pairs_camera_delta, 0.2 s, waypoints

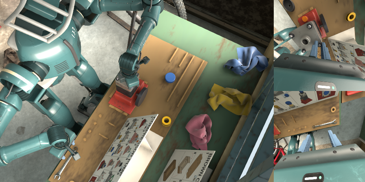R -285 241 1516, 0 39 92, -51 79 -34, 58. L -31 -29 1620, 0 40 92, 37 85 -37, 12. Base. Camera 1696, -1 -40 -91

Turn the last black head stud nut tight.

R: position x=+0 y=+0 z=+0 | L: position x=+0 y=+0 z=+0 rotation rx=+0.1 ry=+5.1 rz=+11.5 grip=-12 | base forward=+0 left=+0 turn_left=+0.0
